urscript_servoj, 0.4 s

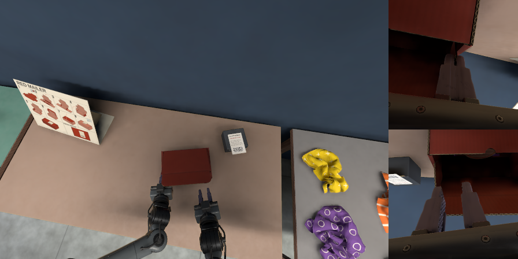R joints -17 21 -75 103 68 -27 -2, 236 -46 176, 76 6 -65, -19 97 -13, 26. L joints -11 24 -67 85 60 -19 32, 317 152 104, 84 7 -54, -9 100 -1, 2. Torso joints 668. Base. Head 0 69. Camera 216 0 995, 36 0 -93, 0 -100 0
servoj([-0.2897, 0.3580, -1.3164, 1.7972, 1.1920, -0.4630, -0.0319]) # right
rq_move(185) # right
servoj([-0.1961, 0.4158, -1.1635, 1.4799, 1.0428, -0.3253, 0.5600]) # left
rq_move(250) # left
set_torso([0.668])
set_base([0.000, 0.000, 0.0000])
set_head([0.0006, 1.2000])

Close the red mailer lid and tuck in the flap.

servoj([-0.3392, 0.1065, -1.1585, 1.8931, 1.2519, -0.6798, -0.7830]) # right
servoj([-0.1969, 0.4172, -1.1635, 1.4812, 1.0417, -0.3234, 0.5643]) # left
rq_move(255) # left
